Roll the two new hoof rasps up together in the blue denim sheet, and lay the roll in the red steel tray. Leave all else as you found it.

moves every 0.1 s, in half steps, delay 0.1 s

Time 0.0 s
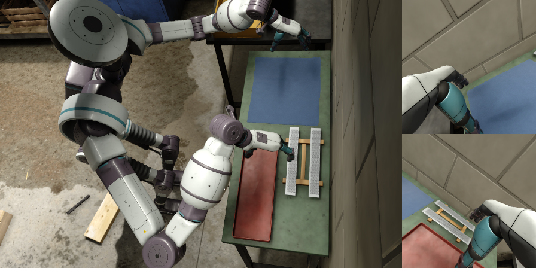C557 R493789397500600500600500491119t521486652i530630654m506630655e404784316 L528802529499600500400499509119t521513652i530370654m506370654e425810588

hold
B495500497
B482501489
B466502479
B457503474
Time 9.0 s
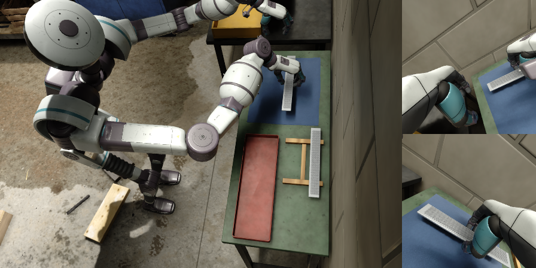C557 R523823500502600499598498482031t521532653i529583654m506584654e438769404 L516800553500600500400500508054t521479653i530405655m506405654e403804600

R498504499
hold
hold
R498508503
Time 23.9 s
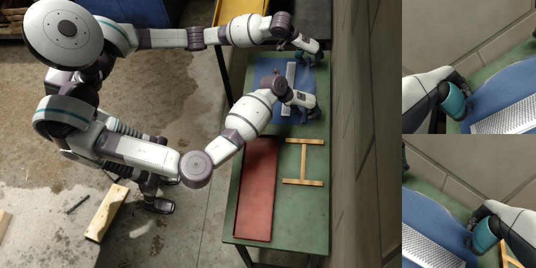C557 R534834464500600501598500483016t523544650i530579653m506583653e432772380 L548835530500600500402500518013t523454650i529422652m506419653e421812573

R493512499t500504499i500495499m500496500 L493512502t500496499i500504499m500503500
R493512499m500497500 L493514502t500496499i500504499m500503500
R492512501t500502499i500497500m500498500 L493514502
R493512502t500502500m500498501 L493512502i500503500m500502501
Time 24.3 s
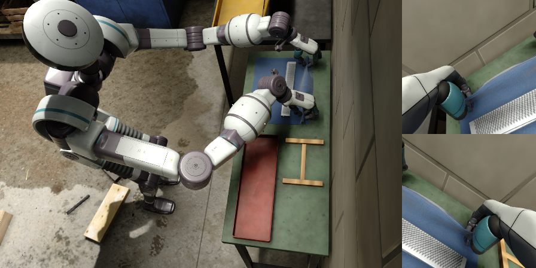C557 R532834464500600500598500483006t523549649i530574651m506577652e432772379 L547835530500600500402500518004t523450649i529427652m506423652e419812574

R493512502t500502500i500498500 L495512503t500498500
R493512502t500502500i500498500m500498501 L495512503t500497500i500503500m500501501
R494514501t500503499i500497500 L493514502i500503500m500501501
R494514501m500499500 L493514502t500495499i500504500m500502501
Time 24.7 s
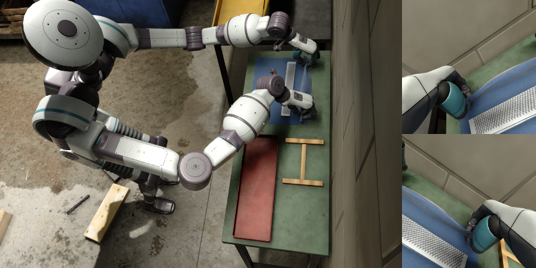C557 R531834464500600501598500483001t523551649i530572651m506574652e432773378 L545835530500600500402500518001t523449650i529429652m506426652e419813575

R492514501t500503500i500497500m500499501 L494514501i500505499m500502500
R492514501 L494514501t500494498m500502500
R492514501t500504499i500496499m500499500 L493514502i500506499m500502500
R494514501t500505499i500495499m500498500
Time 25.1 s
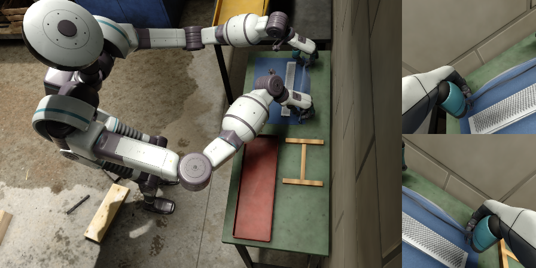C557 R530834465500600501598500483000t523552650i530571652m506573652e431773378 L544835530500600500402500518000t522449650i529429652m506428652e418813575

Lt500493498
Li500506498m500502500
Rt500505498i499494499m500498500 Lt501492498
Rt500506498
Lt501492497i500507498
Ri500493498m500498500 Lm500502499
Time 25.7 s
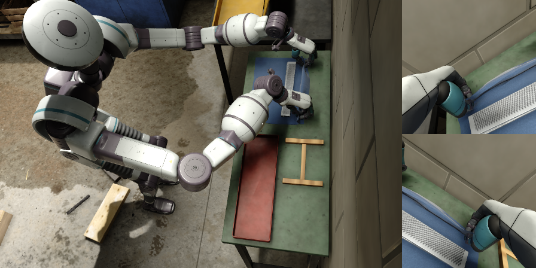C557 R529834465500600501598500483000t523552650i529570653m506570653e431773377 L544835531500600499402500518000t523448651i530430653m506430653e417813576

Rt500507498 Lt500492497
Rt501508497 Lt500491497i499508498
R497512500t502519493i500486495m500495498 L497512500t502481492i499514495m500505498
R497508500t503525488i499481492m500492496 L499508502t503473488i499519492m500507497
R496504502t503525488i499480492 L496504502t503473487i500520491
R492498501499502502500t503525488 L490496503502502501500t503472487m501505498
